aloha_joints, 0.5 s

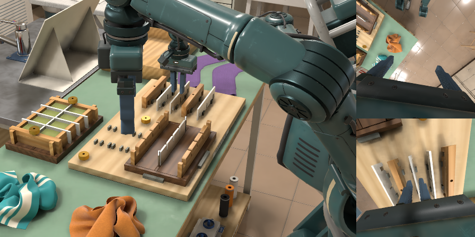R joints 94 93 -101 81 -89 83 -78, 337 -624 87, -1 0 -100, 91 -42 -1, 18. L joints 146 13 -127 64 -35 101 -142, 469 117 447, 0 0 -100, 0 100 0, 110. Torso joints 360. Base. Camera 438 844 867, -6 -85 -52, -100 5 3
[2.547, 0.235, -2.211, 1.115, -0.613, 1.765, -2.487, 1.00, 1.646, 1.627, -1.769, 1.407, -1.555, 1.457, -1.356, 0.16, 0.360, 0.000, 0.000, 0.000]

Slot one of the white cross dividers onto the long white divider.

[2.547, 0.236, -2.211, 1.116, -0.613, 1.765, -2.487, 1.00, 1.590, 1.612, -1.812, 1.387, -1.524, 1.358, -1.359, 0.16, 0.360, 0.000, 0.000, 0.000]
